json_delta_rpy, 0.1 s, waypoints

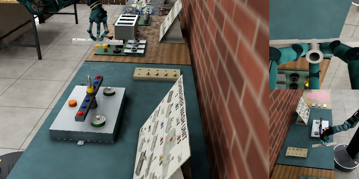R 602 69 1026, -6 7 -100, -68 73 9, 21, tips 0 -18 151, 16 9 152, -16 9 152. Base. Camera 292 -1340 1504, 30 82 -49, 94 -35 0

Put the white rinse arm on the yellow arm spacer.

{"arm": {"position": {"x": 0.7, "y": -64.0, "z": 9.9}, "rotation": {"roll": -0.2, "pitch": -0.1, "yaw": -0.3}, "grip": 0.13, "thumb": {"thumb_x": 0.0, "thumb_y": 27.8, "thumb_z": -17.0}, "index": {"index_x": -36.9, "index_y": -18.0, "index_z": -29.9}, "middle": {"middle_x": 38.0, "middle_y": -19.0, "middle_z": -30.9}}, "base": {"forward": -0.1, "left": 0.0, "turn_left": -0.1}}
